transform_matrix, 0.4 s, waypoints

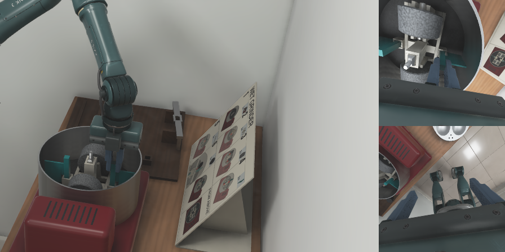R 346 19 1169, 0 -1 -100, 0 -100 1, 110. L 430 345 971, -1 0 -100, 87 50 0, 11. Base. Camera 1137 -524 1907, -42 70 -58, 80 58 12
right matrix: 1.000 0.000 0.001 0.346 0.000 -1.000 -0.012 0.019 0.001 0.012 -1.000 1.169; gripper: 0.110
left matrix: -0.497 0.868 -0.006 0.430 0.868 0.497 0.001 0.345 0.003 -0.004 -1.000 0.971; gripper: 0.011
base: 0.000 0.000 0.000

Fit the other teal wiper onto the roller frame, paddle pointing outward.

right matrix: 1.000 0.000 0.000 0.347 0.000 -1.000 -0.012 0.020 0.000 0.012 -1.000 1.169
left matrix: -0.498 0.867 -0.005 0.431 0.867 0.498 0.001 0.346 0.004 -0.004 -1.000 0.956; gripper: 0.007
